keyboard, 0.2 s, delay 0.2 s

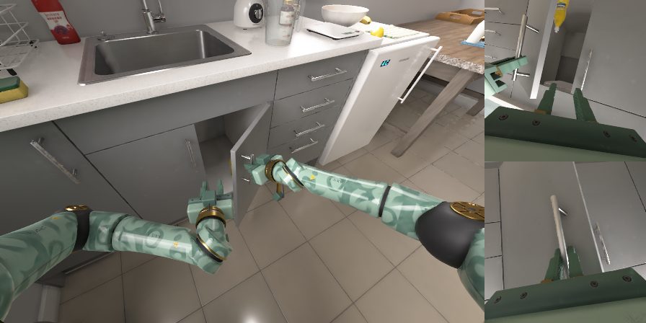R 27 493 432, -54 54 64, -77 0 -64, 12. L -90 454 318, -12 28 95, -99 2 -13, 34. Camera 1132, 0 74 67, 100 0 0

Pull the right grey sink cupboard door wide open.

R> d39 s6 i1 e2 j1 x12
